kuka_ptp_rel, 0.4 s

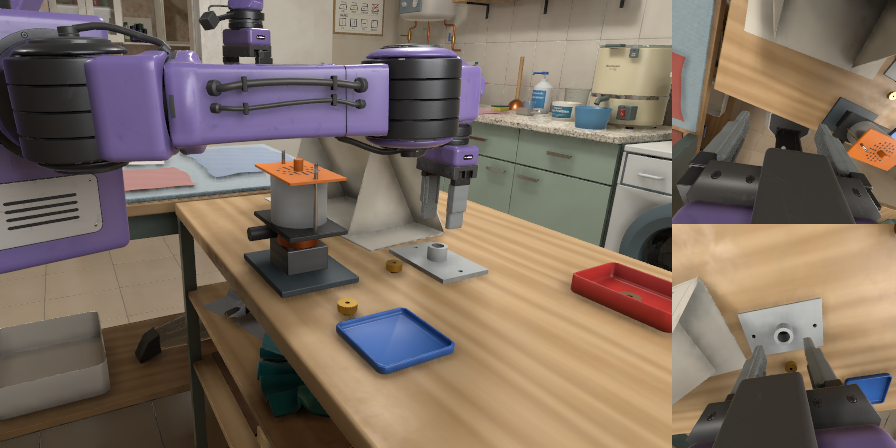R joints 93 37 87 70 -52 -109 82, 614 -242 85, -1 0 -100, -25 -97 0, 54. L joints 155 19 34 95 -4 -89 62, 490 145 259, 0 0 -100, 0 -100 0, 94. Torso joints 673. Base. Camera -65 -711 328, 65 70 -31, 74 -68 2

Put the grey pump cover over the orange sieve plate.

R: PTP_REL {A1 0.03, A2 -0.16, A3 -0.10, A4 -0.23, A5 0.04, A6 0.08, A7 -0.10}
L: PTP_REL {A1 -0.06, A2 -0.06, A3 0.02, A4 -0.09, A5 0.03, A6 -0.04, A7 0.01}
